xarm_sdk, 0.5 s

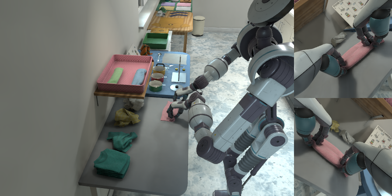R 467 -328 766, 19 -4 -98, 98 4 18, 0, tips 22 51 154, 30 77 154, 5 65 156. L 488 -168 765, 18 -2 -98, -93 31 -18, 5, tips 23 -50 154, 30 -77 155, 6 -75 155. Base. Camera 456 1285 1892, 13 -82 -56, -99 -15 -1
right.set_servo_cartesian([467.2, -328.3, 766.3, 169.4, 2.4, 91.7])
right.set_gripper_position(0)
right.move_thumb(22.1, 50.9, 153.5)
right.move_index(30.1, 77.2, 154.4)
right.move_middle(5.3, 65.3, 155.7)
left.set_servo_cartesian([488.5, -167.7, 764.7, -169.6, 2.2, -107.9])
left.set_gripper_position(39)
left.move_thumb(23.0, -50.4, 153.9)
left.move_index(30.0, -77.3, 154.9)
left.move_middle(5.9, -75.1, 154.9)
base.move(0.0, 0.0, 0.0)

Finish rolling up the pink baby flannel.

right.set_servo_cartesian([463.1, -328.2, 770.5, 170.7, 2.4, 91.7])
right.move_thumb(22.0, 60.4, 150.2)
right.move_index(30.1, 72.1, 153.1)
right.move_middle(5.7, 59.6, 153.3)
left.set_servo_cartesian([485.7, -166.8, 768.1, -170.7, 2.3, -107.9])
left.set_gripper_position(0)
left.move_thumb(22.6, -59.2, 150.8)
left.move_index(29.8, -71.4, 153.3)
left.move_middle(5.9, -70.8, 153.4)
base.move(0.1, -0.1, 0.0)
